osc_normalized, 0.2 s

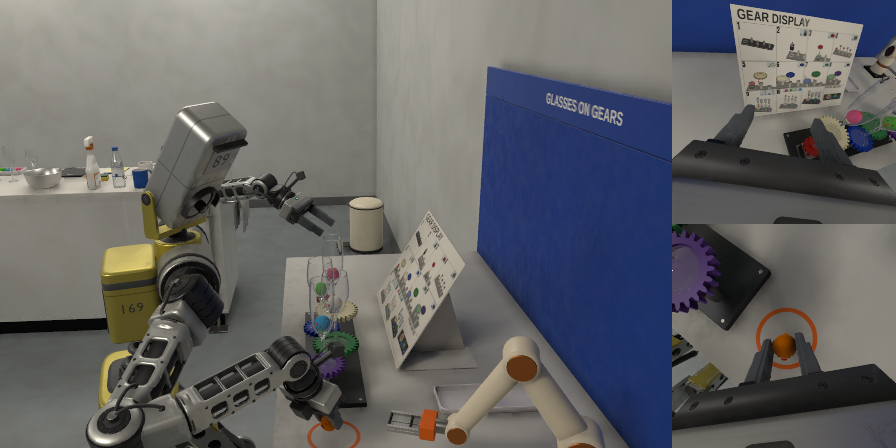R 277 -353 50, 41 28 -87, 57 -82 1, 31. L 443 229 242, 69 -53 -50, -61 -79 0, 79. Base. Camera 5 -1307 769, 28 91 -31, 95 -30 -2

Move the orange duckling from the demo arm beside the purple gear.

[0.016, 0.008, -0.023, 0.000, 0.000, 0.000, 0.49, 0.000, 0.000, 0.000, 0.000, 0.000, 0.000, -0.43, 0.000, 0.000, 0.000]
